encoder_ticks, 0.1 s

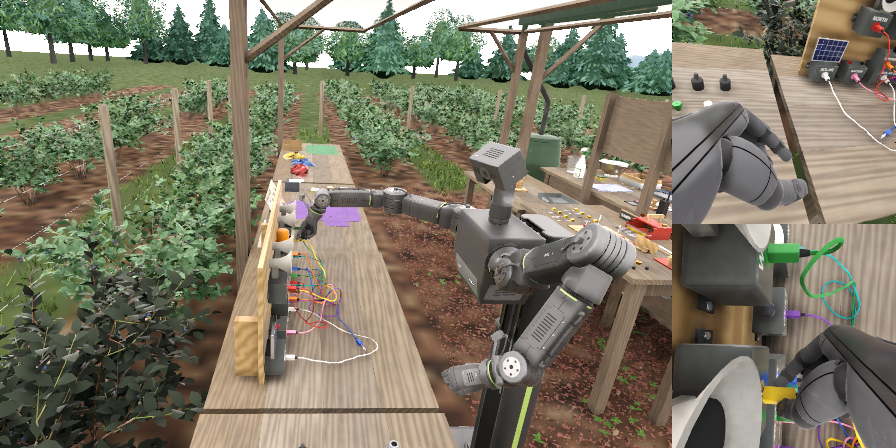R joints 90 51 -93 51 92 -65 128, 684 -442 1040, 65 48 -59, -21 -63 -75, 0, tips 2 32 103, 14 50 105, 6 38 53, -9 36 47, -18 35 43. L joints 10 131 -70 127 -147 -39 -76, 272 368 1021, -5 -75 -66, -98 -9 18, 11, tips 13 -23 105, 13 -57 106, 5 -37 62, -9 -33 55, -18 -33 50. Torso joints 761. Base. Camera 655 1233 1739, -7 -93 -35, -100 6 5
3078,2626,991,2630,3094,1309,3506,0,2,32,103,14,50,105,6,38,53,-9,36,47,-18,35,43,2163,3544,1254,3492,380,1609,1186,11,13,-23,105,13,-57,106,5,-37,62,-9,-33,55,-18,-33,50,761,0,0,2048

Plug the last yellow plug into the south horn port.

3078,2629,992,2633,3094,1310,3505,0,2,33,102,14,52,105,6,38,53,-9,35,47,-18,35,43,2164,3545,1253,3493,380,1608,1185,11,13,-23,105,13,-56,106,5,-36,63,-9,-33,55,-17,-33,50,761,0,0,2048
